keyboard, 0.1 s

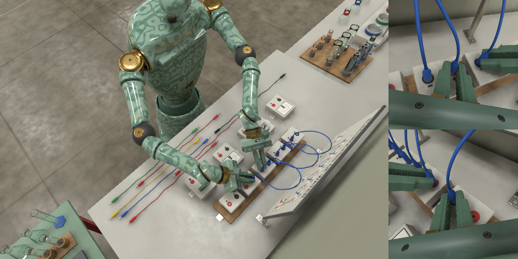R 115 968 347, 82 57 8, 10 0 -100, 10. L 162 967 395, 19 58 -79, -97 0 -23, 10. Base. Camera 1854, -9 85 51, 99 11 0

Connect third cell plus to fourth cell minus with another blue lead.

R> x10 L> d1 f1 w1 x10
